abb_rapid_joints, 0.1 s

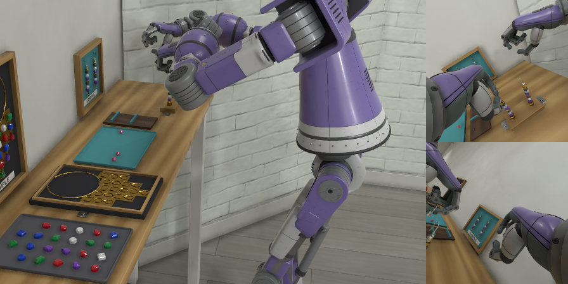R joints 52 33 -23 68 112 -54 -72, 604 -157 156, 37 58 -72, 40 60 69, 10, tips 17 29 106, 18 65 108, 6 43 74, -10 40 66. L joints 66 15 -70 108 12 -93 79, 481 -58 122, 18 -13 -97, -98 -7 -18, 0, tips 18 -35 107, 19 -54 108, 7 -44 67, -10 -41 60. Torso joints 519. Base. Camera -265 1495 729, 32 -84 -44, -93 -37 4
T_ROB_R: MoveAbsJ [51.8,32.9,-23.0,68.2,111.7,-53.9,-71.5], vmax, fine, tool0;
T_ROB_R: g_MoveTo 10.2;
T_ROB_R: Set_thumb [17.4,28.9,106.2];
T_ROB_R: Set_index [17.8,64.9,108.0];
T_ROB_R: Set_middle [6.2,43.3,74.4];
T_ROB_R: Set_ring [-10.0,40.3,66.0];
T_ROB_L: MoveAbsJ [66.2,14.9,-70.0,108.1,12.1,-92.8,79.2], vmax, fine, tool0;
T_ROB_L: g_MoveTo 0.0;
T_ROB_L: Set_thumb [17.8,-35.3,106.6];
T_ROB_L: Set_index [18.8,-53.5,108.3];
T_ROB_L: Set_middle [6.6,-43.7,67.0];
T_ROB_L: Set_ring [-10.1,-41.2,59.5];
Set_torso [518.9];
Set_base [0.0,0.0,0.0];

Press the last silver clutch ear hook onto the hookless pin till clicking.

T_ROB_R: g_MoveTo 10.3;
T_ROB_R: Set_thumb [17.4,28.8,106.2];
T_ROB_R: Set_middle [6.1,43.3,74.5];
T_ROB_R: Set_ring [-9.9,40.1,66.6];
T_ROB_L: MoveAbsJ [66.2,15.0,-70.0,108.2,12.1,-92.8,79.3], vmax, fine, tool0;
T_ROB_L: Set_thumb [18.3,-38.4,105.3];
T_ROB_L: Set_index [19.0,-51.2,106.6];
T_ROB_L: Set_middle [6.5,-43.6,67.4];
T_ROB_L: Set_ring [-10.1,-41.2,60.0];
